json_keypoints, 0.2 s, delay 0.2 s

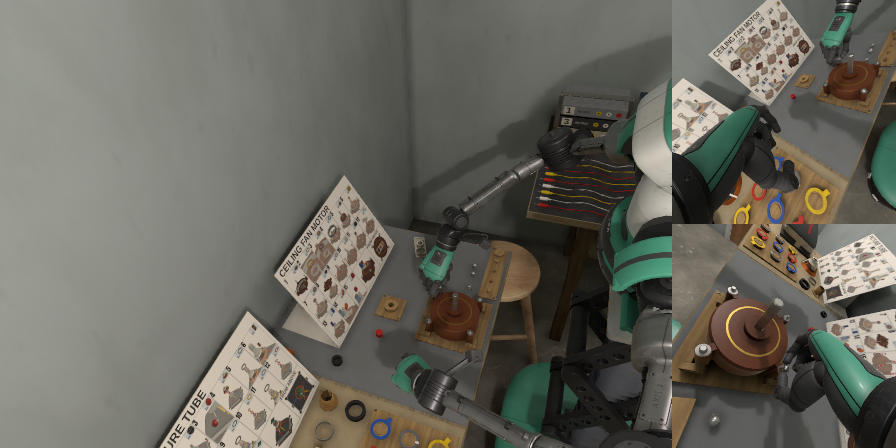R 461 -42 57, -1 -2 -100, 29 96 -2, 6, tips 17 32 106, 18 62 108, 6 44 74, -10 40 66, -21 39 60. L 400 319 188, -11 -14 -98, -82 58 1, 31, tips 16 -15 107, 16 -78 108, 6 -44 75, -10 -40 66, -22 -39 59. Base. Camera 238 836 1235, 37 -62 -70, -91 -39 -13
{"right": {"points": [462.0, -39.5, 176.9, 457.2, -54.1, 57.2, 464.8, -29.3, 56.7], "thumb": [17.2, 32.1, 106.2], "index": [17.8, 62.2, 108.0], "middle": [6.3, 43.8, 74.2], "ring": [-9.7, 39.9, 65.6], "little": [-21.4, 39.2, 59.7]}, "left": {"points": [413.4, 336.0, 306.3, 379.5, 334.0, 188.5, 421.0, 304.6, 188.0], "thumb": [15.7, -15.1, 107.2], "index": [15.8, -78.5, 107.6], "middle": [6.5, -43.6, 74.6], "ring": [-9.9, -40.1, 66.2], "little": [-21.5, -38.9, 59.4]}, "base": [0.0, 0.0, 0.000]}

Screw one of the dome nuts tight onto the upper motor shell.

{"right": {"points": [463.4, -38.7, 178.4, 461.6, -52.1, 58.5, 462.0, -26.1, 58.4], "thumb": [17.1, 32.2, 106.1], "index": [17.4, 61.6, 107.8], "middle": [6.3, 44.0, 74.5], "ring": [-9.8, 39.9, 65.4], "little": [-21.2, 39.3, 59.8]}, "left": {"points": [413.5, 336.1, 306.4, 379.3, 334.1, 188.5, 421.3, 304.4, 188.1], "thumb": [15.8, -15.2, 108.0], "index": [15.7, -78.3, 108.4], "middle": [5.7, -44.1, 74.6], "ring": [-10.0, -40.2, 65.7], "little": [-21.3, -38.9, 59.4]}}
